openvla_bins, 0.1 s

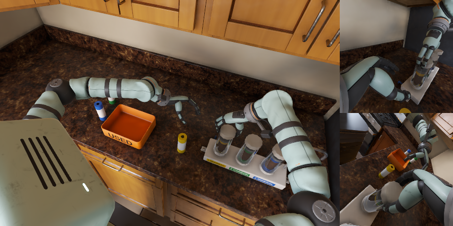R 210 69 725, -1 64 77, -93 -28 23, 52, tips 12 6 104, 18 70 105, 3 70 105. L 81 15 759, 50 86 13, -75 50 -43, 56, tips 13 -5 104, 18 -73 106, 3 -74 105. Base. Camera 777, 1 -64 -77

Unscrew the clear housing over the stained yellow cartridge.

128 128 128 128 138 140 166 128 128 128 128 129 128 128 129 129 128 128 128 128 128 128 177 128 128 128 128 128 128 128 128 128 128 128 128
